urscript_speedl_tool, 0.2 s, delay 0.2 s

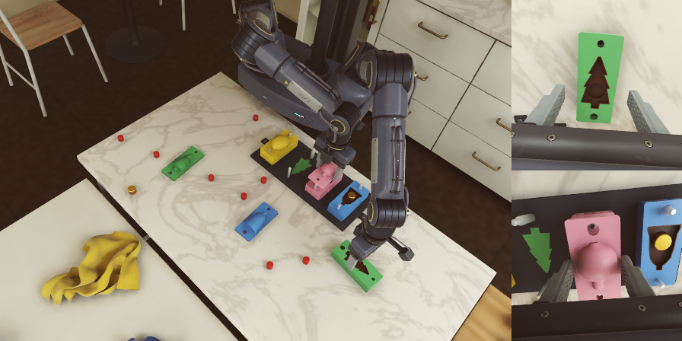R 274 1010 784, 0 100 0, 71 0 -70, 57. L 338 1023 507, 0 100 0, -79 0 -62, 78. Base. Camera 1956, 4 79 61, 100 -5 0

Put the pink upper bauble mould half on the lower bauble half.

speedl(in_tool([-0.004, -0.007, 0.001, 0.00, 0.00, 0.00]), a=5) # right
rq_move(145) # right
speedl(in_tool([-0.003, -0.002, -0.004, 0.00, 0.00, 0.00]), a=5) # left
rq_move(75) # left
set_base([0.000, 0.000, 0.00])
